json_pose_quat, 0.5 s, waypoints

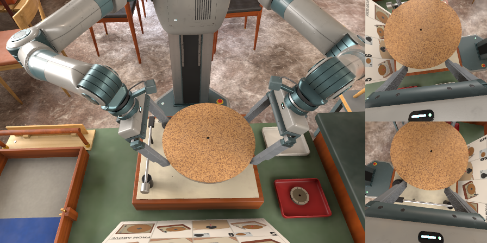R 651 -96 935, 0 45 -89, 100 -1 0, 128. L 653 149 937, -1 -45 -89, -100 1 0, 128. Base. Camera 1012 -30 1514, -60 -2 -80, 1 100 -4
{"right": {"position": [0.651, -0.096, 0.935], "rotation": [0.164, -0.693, -0.683, -0.164], "gripper": 0.128}, "left": {"position": [0.653, 0.149, 0.937], "rotation": [0.165, 0.686, -0.689, 0.162], "gripper": 0.128}, "base": [0.000, 0.000, 0.000]}

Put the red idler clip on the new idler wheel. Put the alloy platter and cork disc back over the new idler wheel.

{"right": {"position": [0.648, -0.080, 0.930], "rotation": [0.188, -0.688, -0.678, -0.175]}, "left": {"position": [0.650, 0.132, 0.930], "rotation": [0.182, 0.679, -0.689, 0.179]}}
